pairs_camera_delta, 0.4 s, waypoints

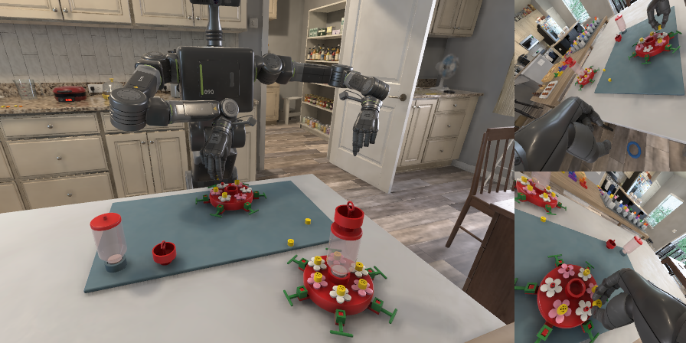R -127 12 906, -2 92 39, -29 37 -88, 8, tips 16 35 124, 24 57 125, 6 59 125, -10 42 58, -22 41 52. L 346 -74 945, -2 92 39, 46 -34 82, 16, tips 15 -25 125, 15 -69 125, 6 -43 74, -10 -41 65, -22 -39 60. Base. Camera 462, 2 -92 -39

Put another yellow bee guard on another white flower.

R: position x=+10 y=+4 z=+9 rotation rx=+0.3 ry=+0.0 rz=-0.2 grip=-8 thumb thumb_x=+0 thumb_y=+6 thumb_z=-2 index index_x=-1 index_y=-3 index_z=-1 middle middle_x=+0 middle_y=-3 middle_z=-1 ring ring_x=+0 ring_y=+1 ring_z=-1 little little_x=+0 little_y=+0 little_z=+0 | L: position x=-1 y=-1 z=+0 grip=-1 thumb thumb_x=+0 thumb_y=+0 thumb_z=+0 index index_x=-1 index_y=-1 index_z=+0 middle middle_x=+0 middle_y=+0 middle_z=+0 ring ring_x=+0 ring_y=+0 ring_z=+0 little little_x=+1 little_y=+0 little_z=-1 | base forward=+0 left=+0 turn_left=+0.0
